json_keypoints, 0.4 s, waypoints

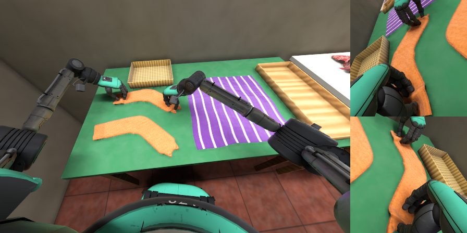R 528 68 16, 1 2 -100, 55 84 3, 24, tips 15 18 125, 21 58 126, 4 58 125, -12 57 122, -28 60 109. L 559 345 16, 2 -3 -100, -38 92 -3, 17, tips 15 -28 124, 21 -61 125, 4 -58 125, -12 -58 122, -28 -60 109. Base. Head 5 47. Camera 134 6 475, 57 6 -82, 9 -100 -1
{"right": {"points": [526.2, 65.1, 136.1, 515.5, 49.2, 15.5, 539.7, 86.5, 16.7], "thumb": [14.6, 18.5, 124.6], "index": [20.9, 57.5, 125.7], "middle": [4.1, 58.4, 125.3], "ring": [-12.4, 57.5, 121.9], "little": [-27.8, 60.0, 109.3]}, "left": {"points": [557.3, 347.9, 136.0, 552.4, 361.6, 15.5, 566.5, 327.6, 16.7], "thumb": [14.7, -27.5, 124.3], "index": [20.9, -60.7, 125.2], "middle": [4.1, -58.1, 125.4], "ring": [-12.4, -57.8, 121.8], "little": [-27.8, -60.1, 109.3]}, "base": [0.0, 0.0, 0.000], "head": [0.086, 0.820]}

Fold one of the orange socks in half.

{"right": {"points": [528.0, 67.0, 132.0, 520.1, 55.7, 11.6, 538.8, 84.4, 12.6], "thumb": [15.4, 20.8, 124.5], "index": [20.9, 48.1, 124.9], "middle": [4.1, 50.5, 125.4], "ring": [-12.5, 47.8, 122.0], "little": [-27.9, 51.0, 109.4]}, "left": {"points": [559.8, 346.6, 132.0, 557.2, 353.2, 11.7, 566.0, 332.4, 12.5], "thumb": [14.7, -35.2, 124.4], "index": [20.9, -53.4, 125.3], "middle": [4.1, -49.4, 125.6], "ring": [-12.4, -48.7, 121.8], "little": [-28.0, -51.0, 109.4]}, "base": [0.3, 0.4, 0.000], "head": [0.089, 0.818]}
